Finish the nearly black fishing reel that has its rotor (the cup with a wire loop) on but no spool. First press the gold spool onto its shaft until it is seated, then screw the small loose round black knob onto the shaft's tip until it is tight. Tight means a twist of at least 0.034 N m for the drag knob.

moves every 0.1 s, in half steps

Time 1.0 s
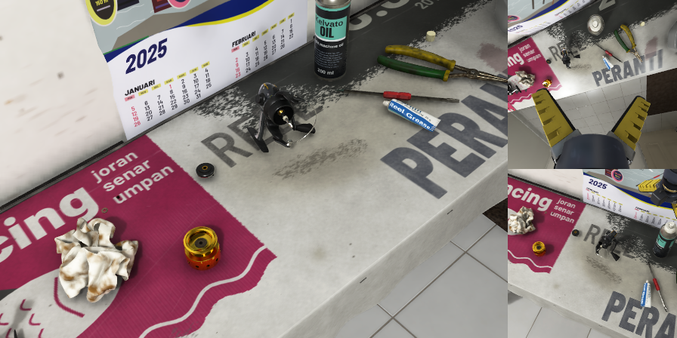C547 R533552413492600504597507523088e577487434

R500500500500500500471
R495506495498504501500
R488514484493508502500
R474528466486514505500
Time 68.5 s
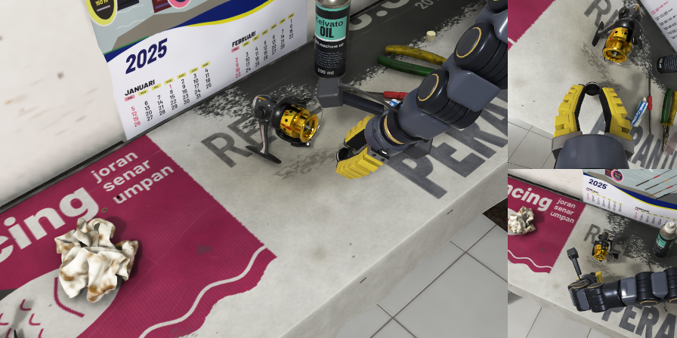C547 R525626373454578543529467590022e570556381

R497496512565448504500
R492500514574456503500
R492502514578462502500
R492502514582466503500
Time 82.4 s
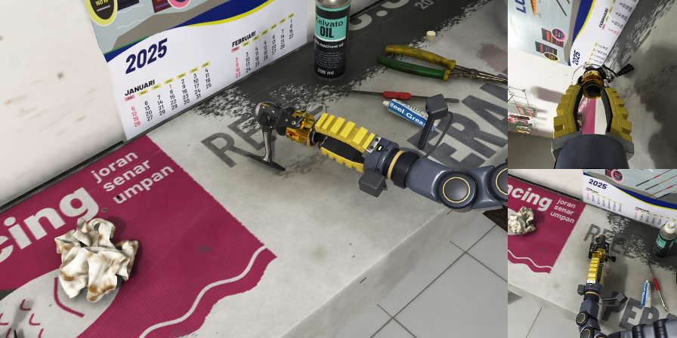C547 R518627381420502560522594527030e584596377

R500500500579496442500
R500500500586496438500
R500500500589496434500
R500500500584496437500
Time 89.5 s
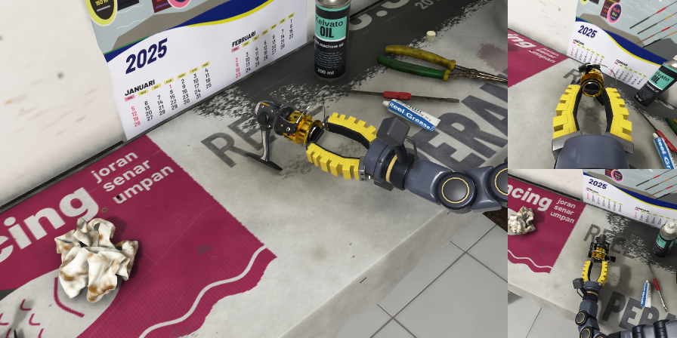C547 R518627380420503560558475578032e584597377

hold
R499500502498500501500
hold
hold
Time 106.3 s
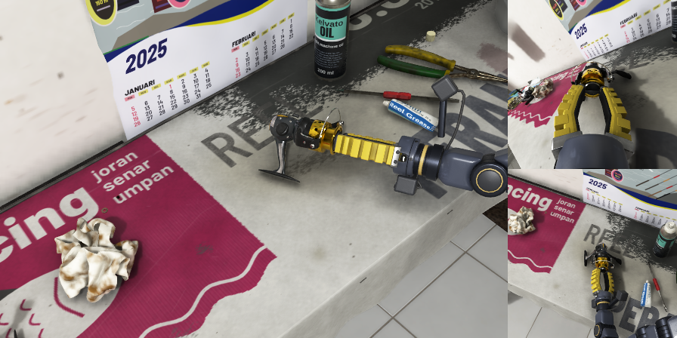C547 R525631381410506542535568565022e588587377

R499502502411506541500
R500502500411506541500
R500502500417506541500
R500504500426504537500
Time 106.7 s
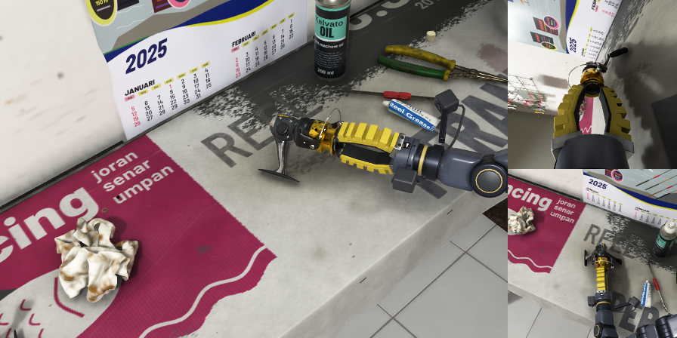C547 R525631381410506543509599507022e587587378

R500504500448502524500
R500502500475502510500
R499500502
hold
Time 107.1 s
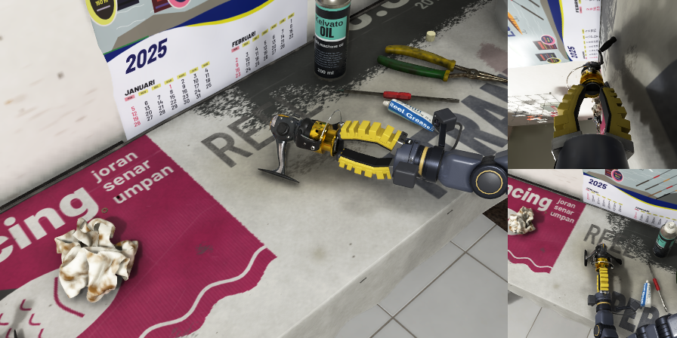C547 R525632381410506542498599483022e587587378

hold
hold
R500500500500500500507
hold
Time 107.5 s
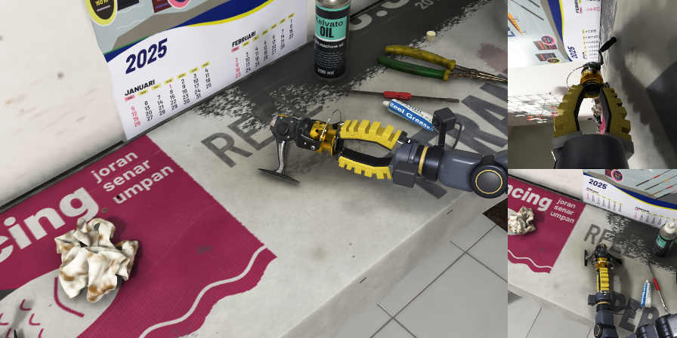C547 R525632381410506543498599483029e587587378

hold
hold
R500500500504500499500
R500500500528498487500
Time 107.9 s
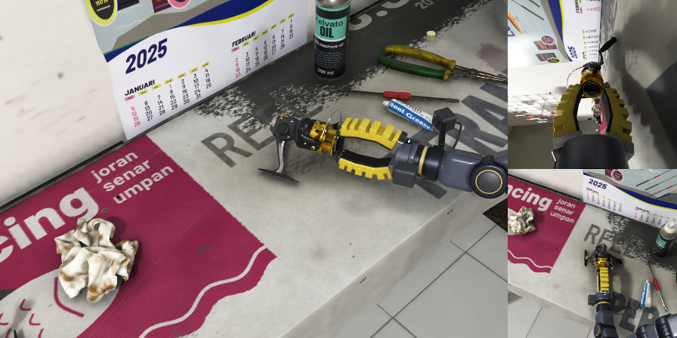C547 R525631381410506543499599484030e587587378

R500500500556496473500
R500500500580496461500
R500498500594496454500
R500498500599494451500
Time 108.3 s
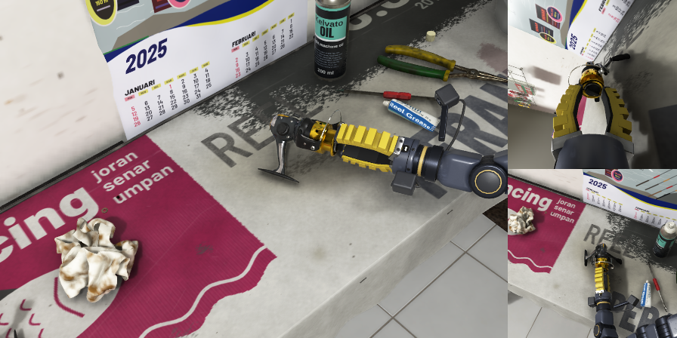C547 R525631381410506543524589538030e587587378

R501498498601494452500
R501498498601494452500
R502500501602494450500
R502500501602494450500
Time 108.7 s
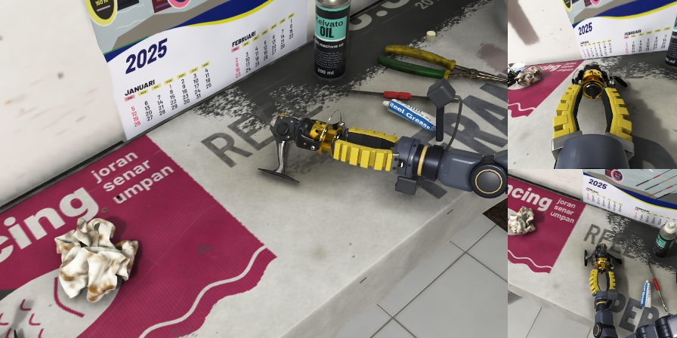C547 R525631381410506543543526586030e588587378

R500500500602494450500
R498502499600494449500
R500502500600494449500
R500502500602494450500
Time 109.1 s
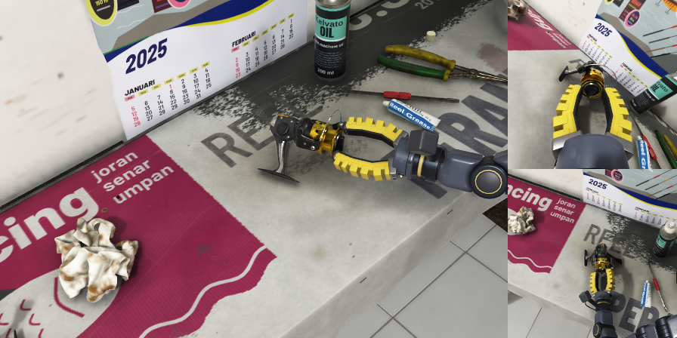C547 R525631381410507544534445577030e588587378

R500502500599494451500
R500500500590494455500
R500500500576496462500
R500500500547498477500
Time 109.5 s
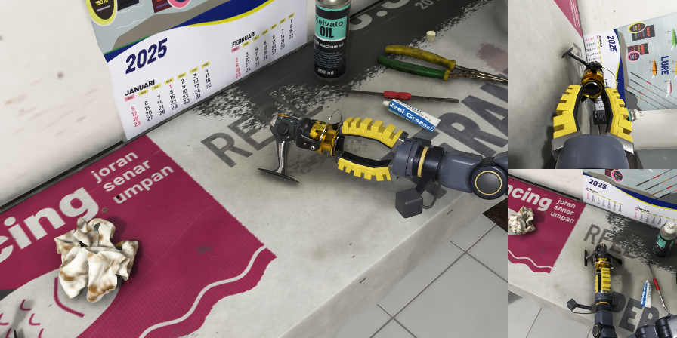C547 R525631381411506545505403525030e588588377

hold
hold
hold
R500500500500500500489
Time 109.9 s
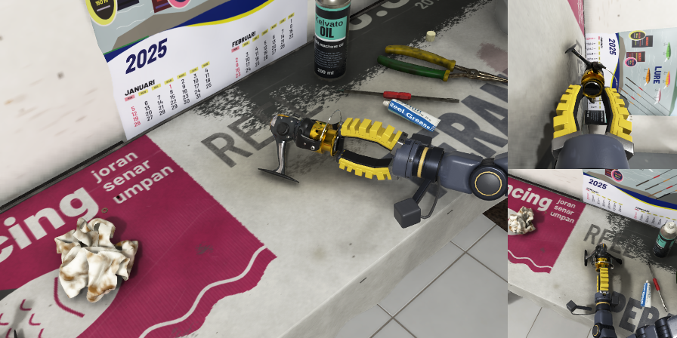C547 R526632381411506545502401517030e588588377

hold
hold
hold
hold
R500500500500500500497
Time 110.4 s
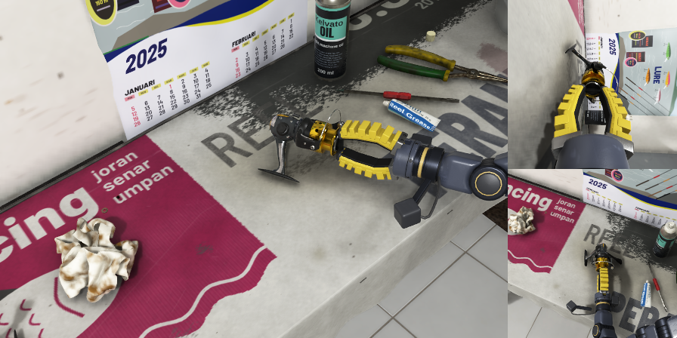C547 R526632381411506545502401517022e588588377

R500500500486500507500
R500498500458502520500
R500498500431504534500
R500498500412506543500
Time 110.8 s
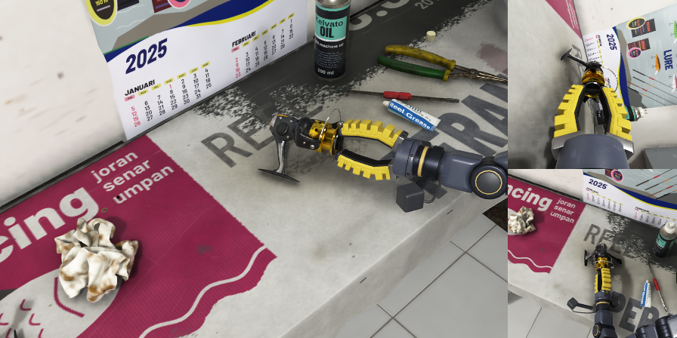C547 R526631381411506544515412544022e587587378

R501498498403506549500e505498495
R501498498400506551500
R502498501400506551500
R499498502400508551500
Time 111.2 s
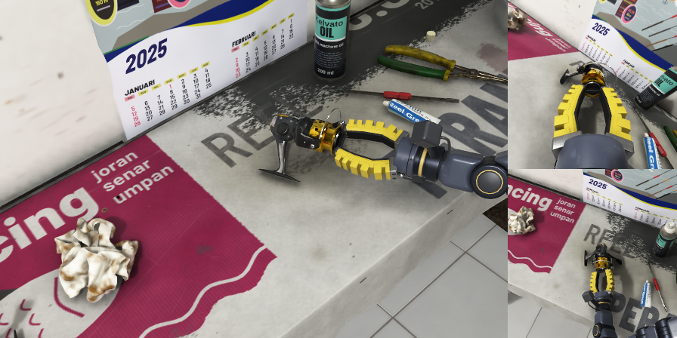C547 R526631381410506544541474588022e588587377

R500500500398508550500
R500500500398506550500
R500500500400506551500
R500500500400508551500
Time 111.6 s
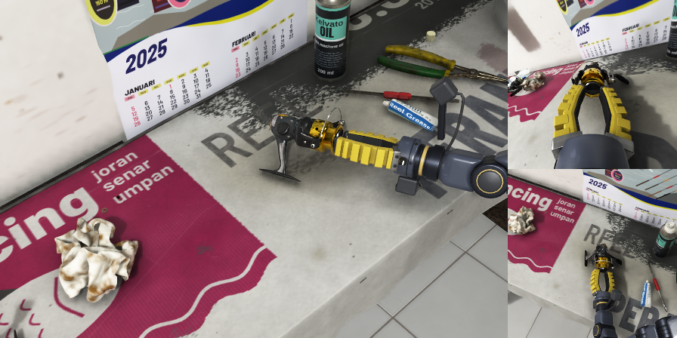C547 R526631381410506544540555573022e588587377

R500502500398506550500
R500502500398506550500
R500502500405506548500e505504497
R500502500417506543500
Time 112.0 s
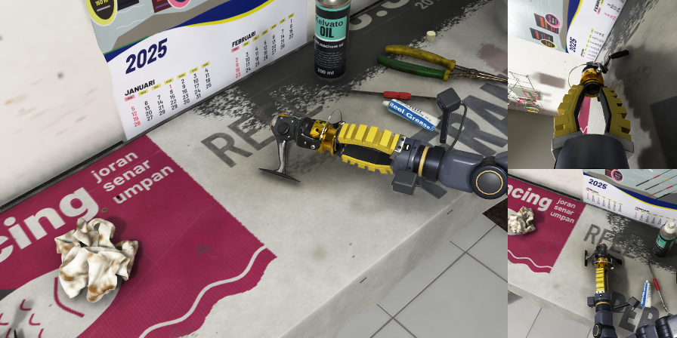C547 R526631381410506544512599512022e588587377

R502502501438504532500
R502502501469502515500
hold
R500500500498500499500
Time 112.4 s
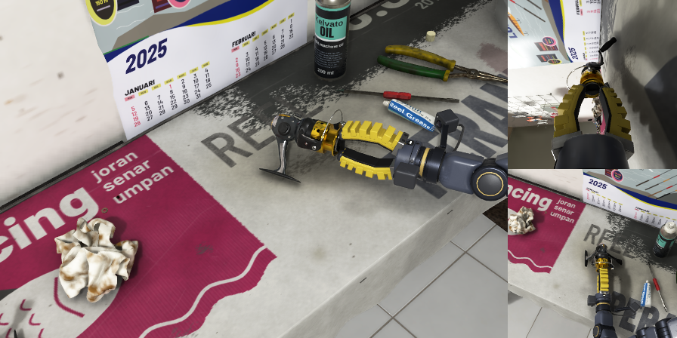C547 R526632381410505544498599483022e588588377

hold
hold
R500500500500500500507
hold
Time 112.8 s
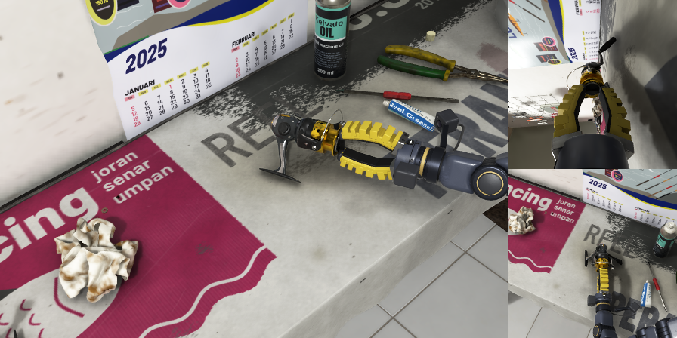C547 R526632381410506544498598483022e588588377

hold
hold
hold
hold
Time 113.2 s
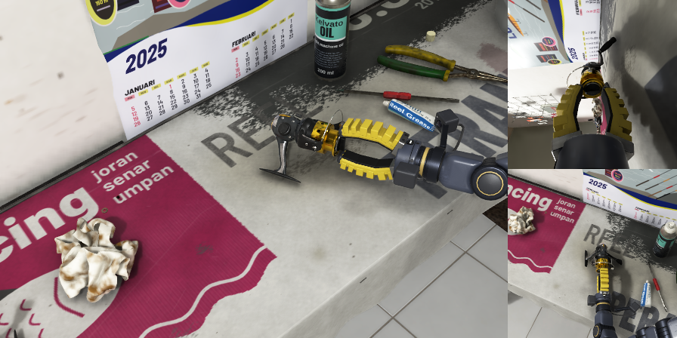C547 R526632381410506544498598483030e588588377

R500500500514500493500
R500500500543498478500
R500500500569496464500
R500498500588494457500
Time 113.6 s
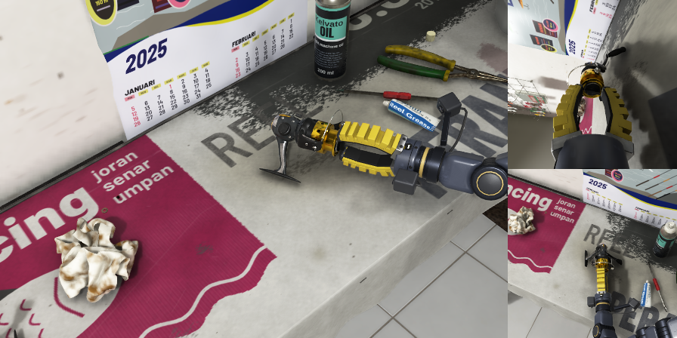C547 R526631381411506544517596520030e588588377

R500498500597494453500
R498498499600494449500
R500498500600494449500
R500498500600494449500
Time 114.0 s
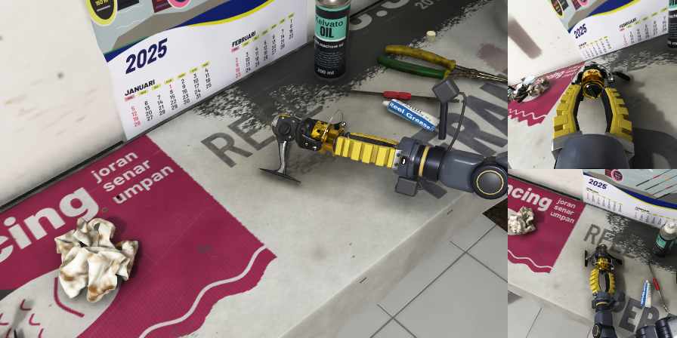C547 R526631381411506544542546578030e588587377

R500500500600494449500
R500500500600494449500
R500502500600494449500
R500502500600494447500
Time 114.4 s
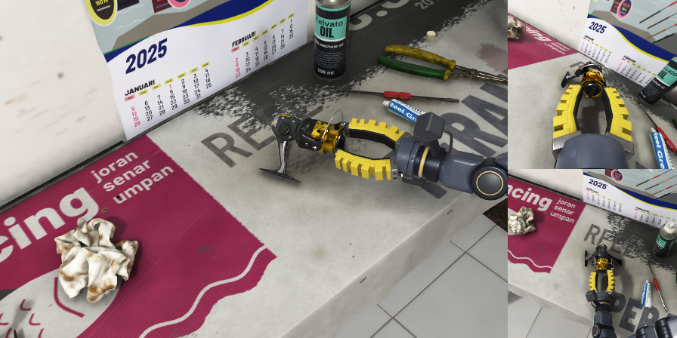C547 R526631381411506545540464584030e588587377

R500502500600494447500
R500500500600494449500
R500502500595494452500
R500502500584494456500
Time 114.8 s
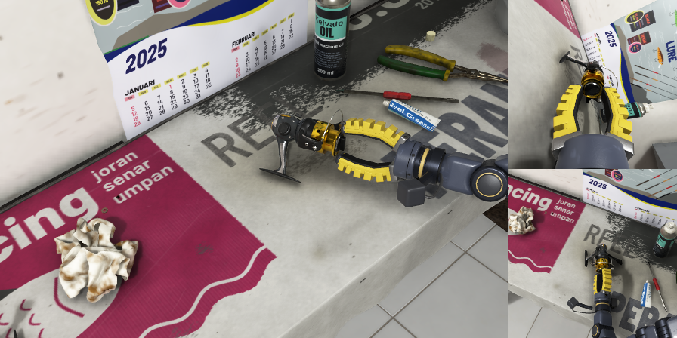C547 R526632381411506546513408537030e588588377

R500500500562496467500
R500498500531498483500
hold
hold
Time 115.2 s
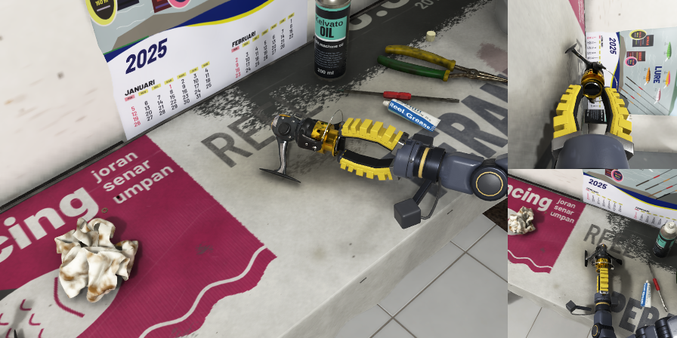C547 R526631381411507546501401517030e588588377

R500500500499500502482
hold
R500500500500500500500
hold
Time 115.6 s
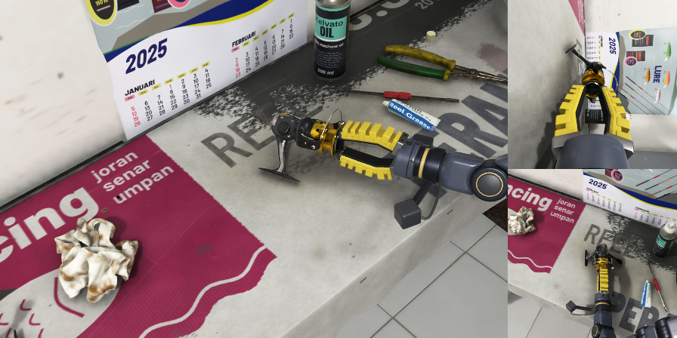C547 R526631381411506546502401517019e588588377

hold
R498500499500500500495
R500500500498500501500
R500500500481500510500
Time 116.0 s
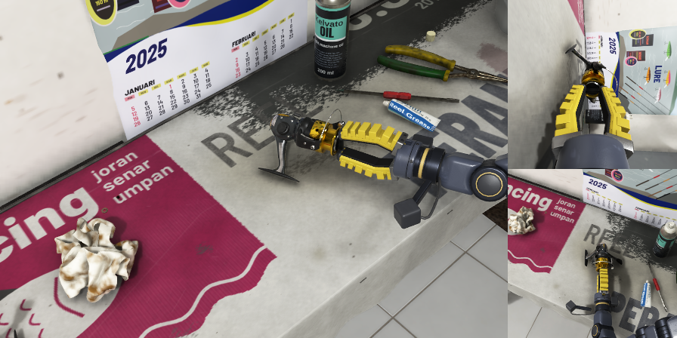C547 R526631381411506546503402519019e588588377

R500500500462502519500
R500498500452504525500
R500498500452504525500
R500500500469502517500
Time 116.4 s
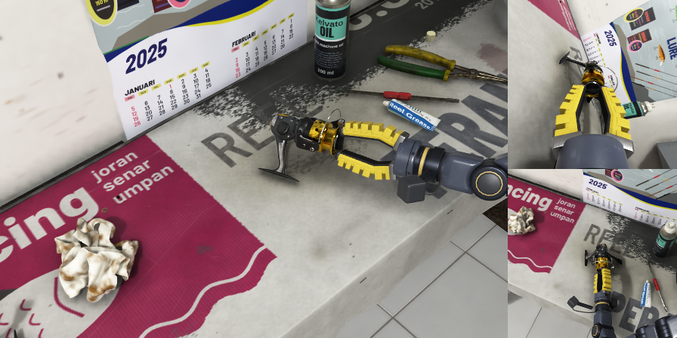C547 R526631381411507546519415550019e588587377

R500500500
hold
hold
R500500500488500505500
